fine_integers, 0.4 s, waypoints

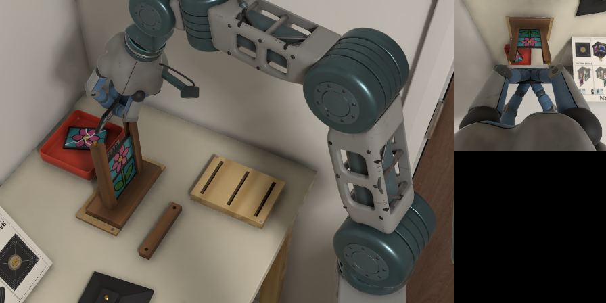R 630 -46 288, 39 13 -91, 40 87 29, 9, tips 0 -14 156, 14 0 156, 0 14 156, -14 0 156. Base. Camera -13 368 1064, 43 -46 -77, -72 -69 1
63034,-4600,28770,6450,26913,3067,889,0,-1409,15593,1423,0,15586,0,1380,15583,-1387,0,15593,0,0,0

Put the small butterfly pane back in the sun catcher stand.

63402,-4681,27644,6605,27389,2864,0,0,-624,15191,123,-200,14886,0,60,14877,113,-200,14791,5,-2,4
